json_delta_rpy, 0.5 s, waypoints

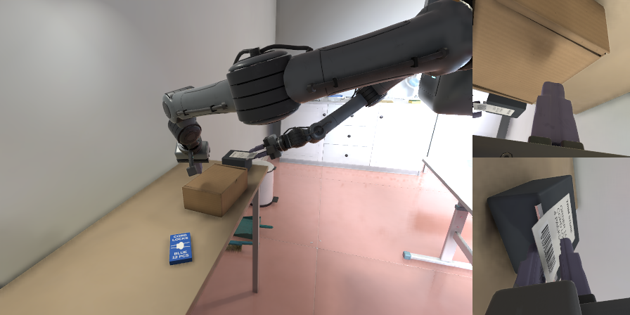R 631 -258 86, 90 13 -42, 42 6 91, 20. L 673 102 148, 23 -54 -81, 92 39 0, 0. Base. Camera 203 738 478, 43 -83 -35, -89 -45 -2

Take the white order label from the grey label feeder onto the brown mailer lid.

{"right": {"position": {"x": -0.6, "y": -0.1, "z": 0.0}, "rotation": {"roll": 0.0, "pitch": 0.0, "yaw": 0.5}, "grip": 0.00}, "left": {"position": {"x": -0.2, "y": 0.0, "z": -0.1}}, "base": {"forward": 0.1, "left": -0.1, "turn_left": 0.0}}
